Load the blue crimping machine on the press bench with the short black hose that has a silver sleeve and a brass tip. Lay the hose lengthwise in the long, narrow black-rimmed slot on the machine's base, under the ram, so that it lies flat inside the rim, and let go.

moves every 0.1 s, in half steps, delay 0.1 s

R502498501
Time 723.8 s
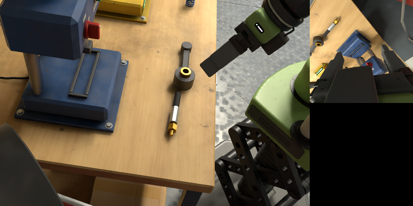C552 R537617371448585500445466424094e614573407

R502506511497502498500
R501520526492506497500
R500534543488510493500
R502546551481512488500
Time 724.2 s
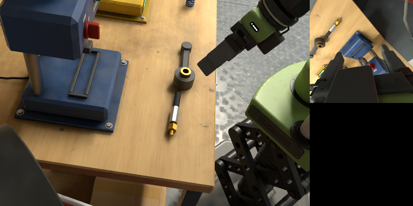C552 R537621374449586499442465427094e615573409

R500552553476516485500
R500552553475518484496
R501550548472520484500
R504548545472520484491
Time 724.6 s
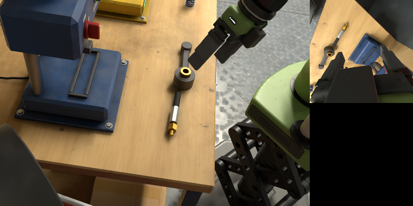C552 R536632385458590490430461441090e619571417

R503544542472520484500
R500544540473518482492
R501544538473518482500
R500544537472520484492
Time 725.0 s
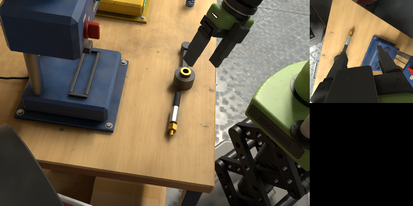C552 R536643395468591475416460463073e616572423

R501544536472520484500
R500546533473520482491
R499546532473520482500
R499548532475520484490
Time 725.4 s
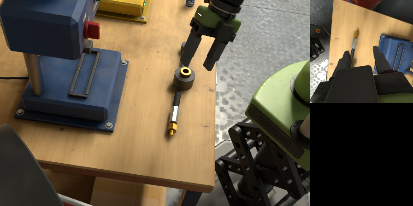C552 R536652401474589463408465481056e611573429

R499552532474518485500
R498556529472518484495
R497562528472520484500
R496568525475520484500
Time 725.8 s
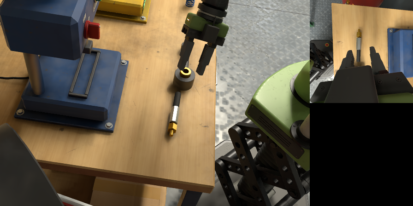C552 R535664407478583449403475501041e602578439

R497572518478518486500
R496572509481516488500
R497562500486510492500
R496546495
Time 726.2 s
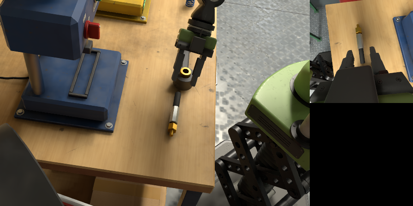C552 R533681410479576438402487517041e589591452

R499528494
hold
hold
hold
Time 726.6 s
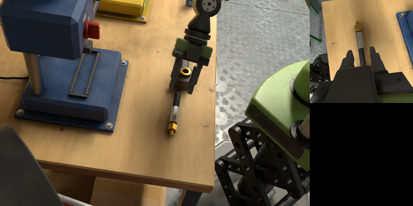C552 R533685410479576438402487517041e586593452

hold
hold
R504494498
hold
hold
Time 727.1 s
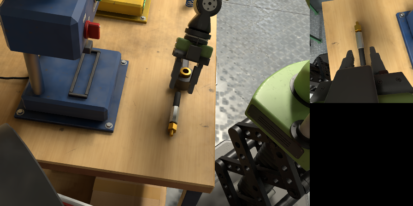C552 R533685410479576438402487517041e587593452

hold
R502514494
R498530489500502500500
R498536486
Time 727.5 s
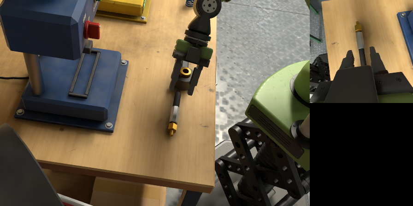C552 R532688408479576438402487517041e584595452

R500534487
R498528489
R499522492
R499516494
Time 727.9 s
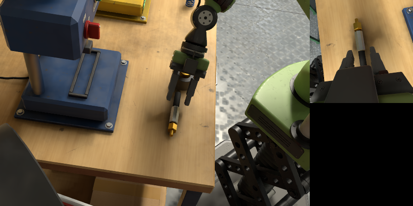C552 R532695406479576438402487518041e580599453

R501512496
hold
hold
hold
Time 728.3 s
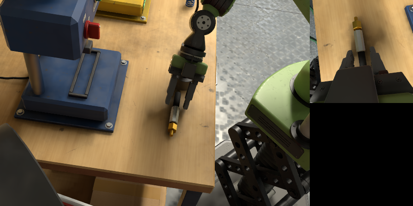C552 R531697405479576438402487518041e579600452

R503498500500500500460
hold
hold
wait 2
R503496500
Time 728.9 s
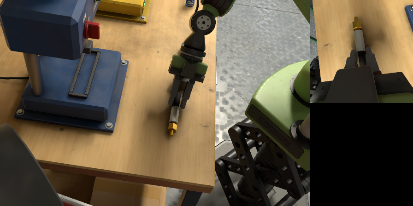C552 R531697405479576438402487518017e579600453

hold
hold
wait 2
R503482500
R502464501
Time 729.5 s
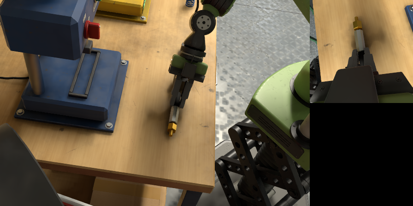C552 R531697405479576438402487518016e579600452

R495444504502500504500
R484432508504498511500
R465424516506496519500
R448422523508494526500
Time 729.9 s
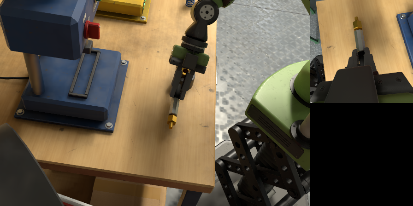C552 R529685407476576440403482517016e586592450

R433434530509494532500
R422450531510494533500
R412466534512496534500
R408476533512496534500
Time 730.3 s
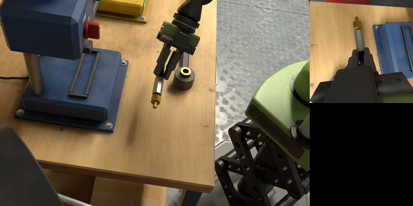C552 R516673412464574444408463511016e587591449

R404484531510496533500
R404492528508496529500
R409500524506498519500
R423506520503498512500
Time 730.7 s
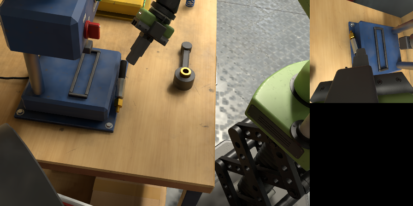C552 R492670420449568448419441503000e577601452

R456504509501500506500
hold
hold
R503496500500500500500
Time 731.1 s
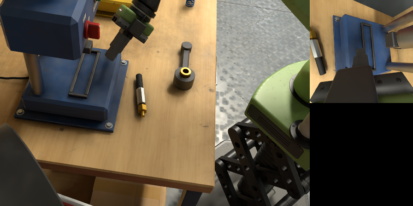C552 R484671421447567448421439502000e574606452

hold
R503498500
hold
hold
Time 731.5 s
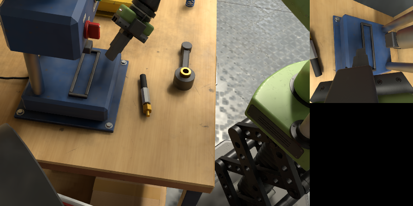C552 R484671422447567448421439502000e574606452

hold
R506498499500500500540
R516504502499498494500
R529512504497494488500
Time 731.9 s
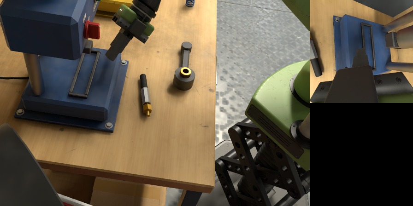C552 R484671422447567448421439502000e574606452

R540516507494492481500
R544518505491490476500
R545520504489488472500
R545524504490488470500
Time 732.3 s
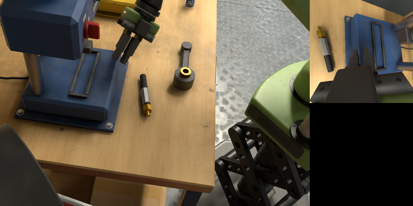C552 R491675423459571443414450500022e574608455

R543522502490488470500
R542522501490488470500
R540522500492488474500
R537524500492488477500
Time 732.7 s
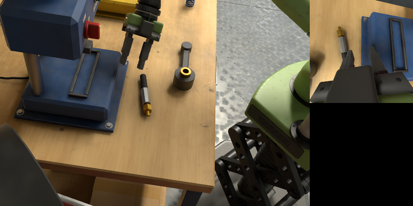C552 R501681423483573434404472495040e571620461

R535528496493490480500
R534534495495494484500
R528536493497496490500
R522536491
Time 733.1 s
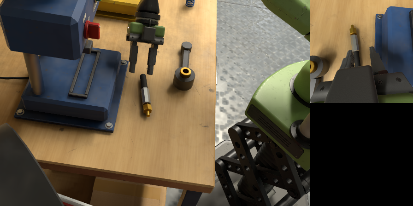C552 R507687423496571430402484490040e569625463

R516534489
R509528492
R505520494
R505512496
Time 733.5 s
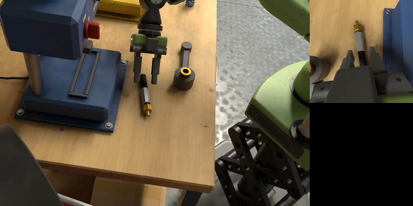C552 R510694421497571430402486489040e569627463

R504504498
hold
hold
R501498498500500500460
hold
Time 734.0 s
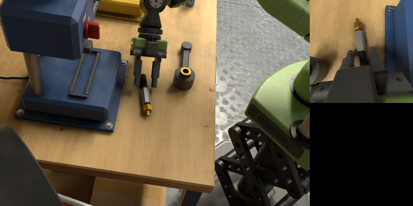C552 R510697421497571430402486489040e568628462

hold
hold
hold
hold
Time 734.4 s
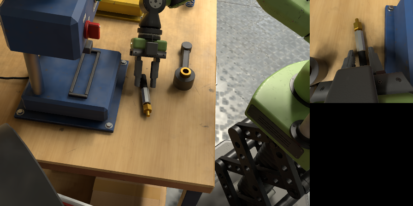C552 R510697421498571430402486489028e568628462

hold
hold
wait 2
R503480500
R503462500
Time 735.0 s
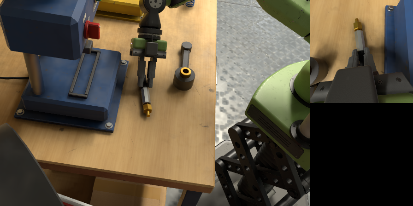C552 R510696421498571430402486489016e568627462

R498446499503504510500
R493438500504508518500
R486430502504510525500
R479432502504510531500
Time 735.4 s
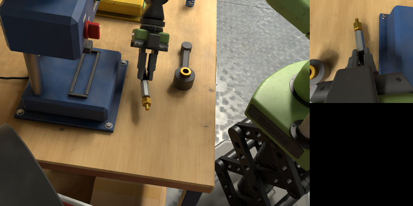C552 R509687420491572431402480492016e571619461

R469438502506510532500
R458444499506512532500
R446456502506512532500
R436468505506512532500
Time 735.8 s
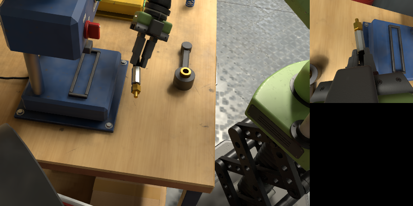C552 R501674421469570436409459498016e577607458

R428482506506512529500
R426494505504508525500
R432502507504506515500
R442506507
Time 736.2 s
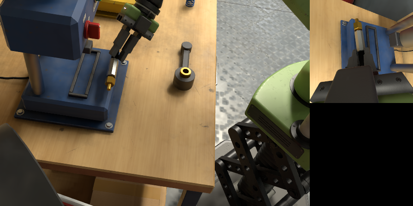C552 R486670422451565442419441502016e574609455

R458506503
R470504503
R486498502499500502500
hold
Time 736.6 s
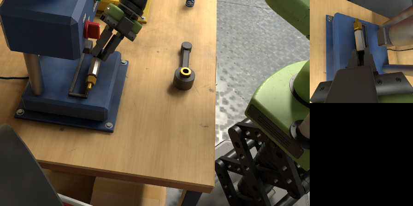C552 R475672423449564443421439503016e567619454

hold
hold
R494502501
R486506502
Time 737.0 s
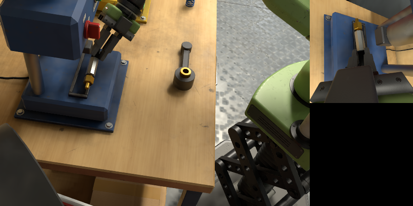C552 R475672423449564443421439503016e567621454

R484508501
R487508500
R489508502499500502500
R492508501
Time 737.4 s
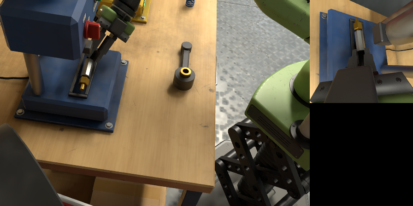C552 R471675423449564442421439502016e564627454

R494508501
R497506500
R500504500
R501502498
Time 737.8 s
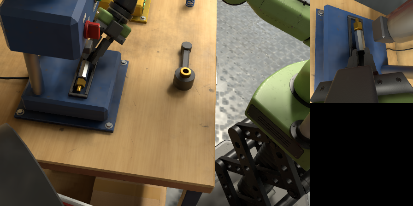C552 R470677424449563442421439503016e563630453

R503498500
hold
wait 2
R503496500500500500510
R503496500500500500505
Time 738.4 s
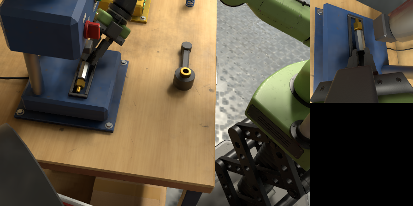C552 R469678424449563442421438503016e562631453

hold
hold
R508498499
R510494497
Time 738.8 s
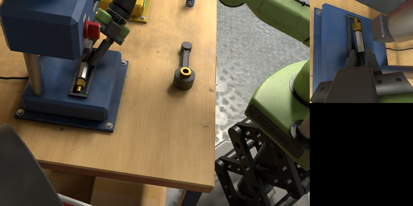C552 R469677424448563442421438503024e562631453

R511488498
R517480498
R524474498
R532470497
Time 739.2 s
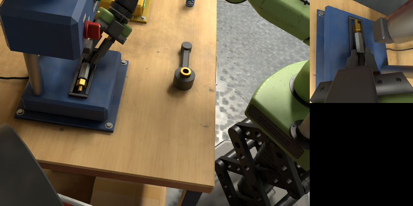C552 R471676424449563442421439503021e564627454

R542468497500500500516
R551466496
R561466496500500500540
R571468496500500500540
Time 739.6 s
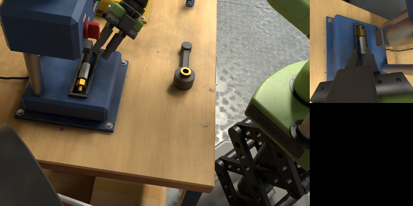C552 R480669423448563442421438503031e572610455

R577470498500500500540
R576472499500498497540
R568476499500498497527
R554484498
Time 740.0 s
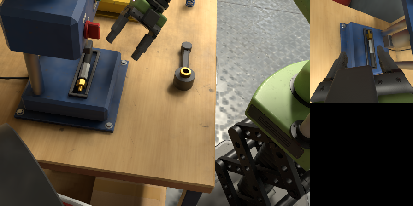C552 R494663422448563442421438503081e581599454

R540488497
R523492500
R510496500
hold
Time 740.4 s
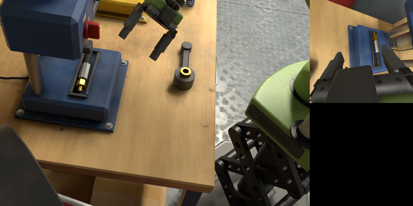C552 R502661422449563442421439503094e587593454

hold
hold
hold
hold
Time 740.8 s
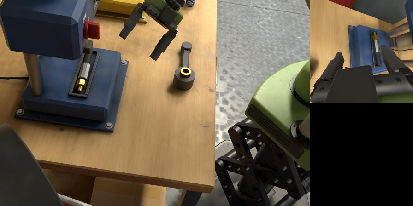C552 R502661422449564442421439503094e587593454

hold
hold
hold
hold
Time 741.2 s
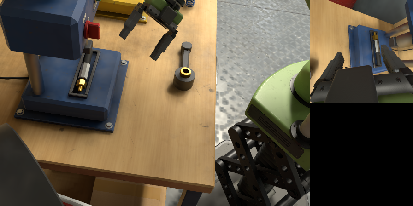C552 R502661422449564442421439503094e587593454

done
